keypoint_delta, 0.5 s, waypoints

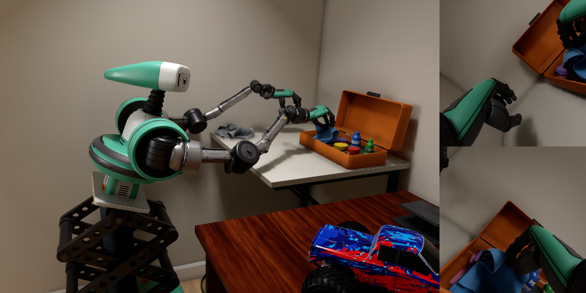R 471 390 1537, 68 69 24, 63 -72 28, 3, tips 12 32 124, 21 49 125, 4 51 126, -13 48 122, -28 49 109. L 361 373 1745, 50 85 18, -86 51 -2, 30, tips 15 -24 124, 21 -69 125, 4 -70 125, -13 -69 122, -27 -72 109. Base. Camera 498, 0 31 95, 100 -1 0

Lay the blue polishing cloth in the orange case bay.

R527538509512487503505493500t504512497i499493497m500496497r500500500l500501500 L500501500504497500496501500t500500500i500500500m500500500r500499500l500500500 B500500500
